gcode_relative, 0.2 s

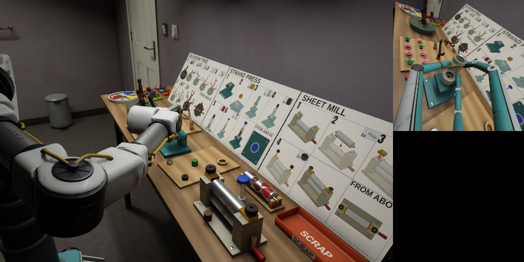R 575 9 135, 53 77 -35, 82 -57 -3, 30, tips 0 -29 201, 16 6 198, -17 8 199. Base. Camera 305 -928 533, 32 85 -42, 93 -36 0

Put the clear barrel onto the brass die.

G91 G1 X0.2 Y0.2 Z-2.5 A0.0 B0.0 C0.0 S15.7
